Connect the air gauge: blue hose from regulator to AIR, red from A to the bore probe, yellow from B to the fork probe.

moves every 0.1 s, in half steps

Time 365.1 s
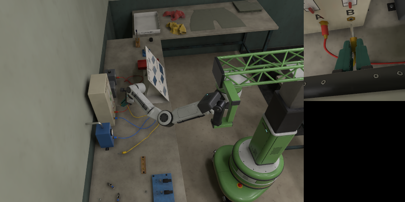C548 R425837545437577505493488599013e508792472

hold
hold
hold
hold
hold
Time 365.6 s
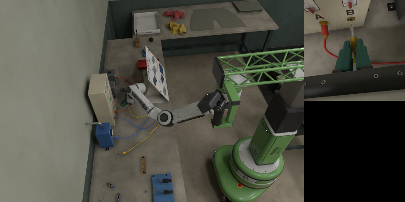C548 R425837545437577505493488599013e508792472

hold
hold
hold
hold
hold
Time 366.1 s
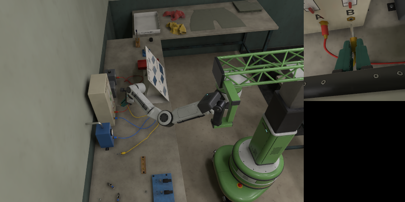C548 R425837545437577505493488599013e508792472

hold
hold
hold
R494504500501500498500
R487510501501500496500
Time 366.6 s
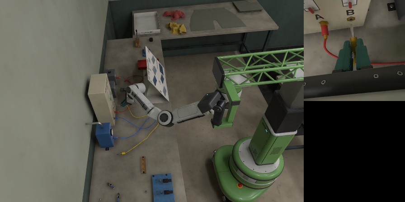C548 R424837545437578505493488599013e508792473

R483510502
R485506500
R485500500500500500500
R486498498
R482498497
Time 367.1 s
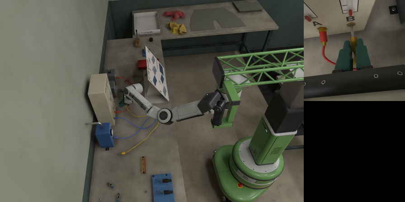C548 R420839545438579506493488599013e508790476

R478500498
R473500499
R474500497
R472500497
R468498496
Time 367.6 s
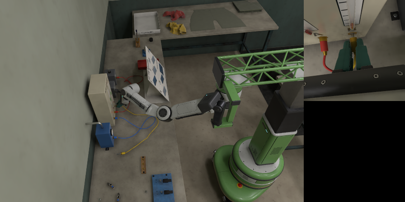C548 R415839545440579506493488599013e507788480

R468496496
R474496497
hold
hold
R492496498
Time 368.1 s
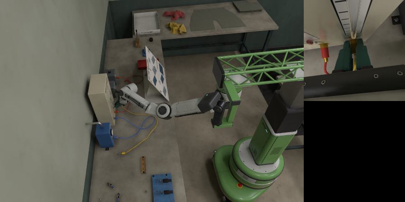C548 R413839544441580505493488599013e506786482

R501496498
R504496499
R508498500
R508498500
hold
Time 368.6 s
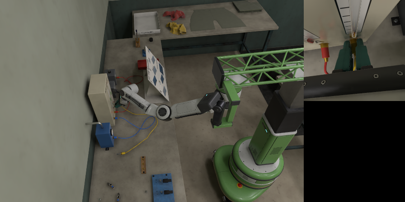C548 R413839544438578506493487599013e506787480

R508498500
hold
hold
R504498499500500500517
R500498500
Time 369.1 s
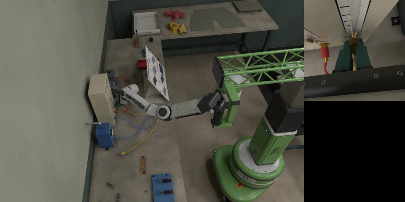C548 R413839544438578506493487599013e506788480

hold
R502494499
R514480495
R532464490498500499500
R550454474494500500500
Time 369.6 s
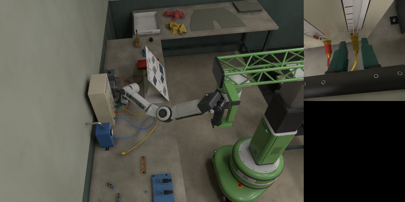C548 R416835543438578506493488599030e507788477

R564450455489500501500
R569454433487498503500
R567460420487498503500e511498412
R554472407487498501500
R542480397492498500500
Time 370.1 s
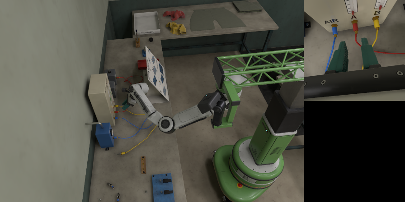C548 R431824526436576497493497600030e509788455

R531492392494496498500
R523498390
R517502389498496499500
R513500388500496500500
R513502388
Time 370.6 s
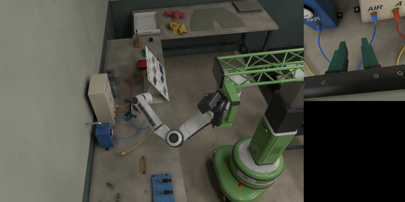C548 R437823498436576494490500599030e520791432

R513502388501496498500
R513504390
R510506391500496500500
R504514389500494500500
R498524392500492500500
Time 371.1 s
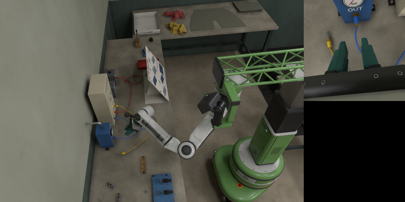C548 R440825469436577492486499599030e535793415

R487534399498492499500
R482540411498492499500
R483536431500492500500
R486528451
R492514477500498500500
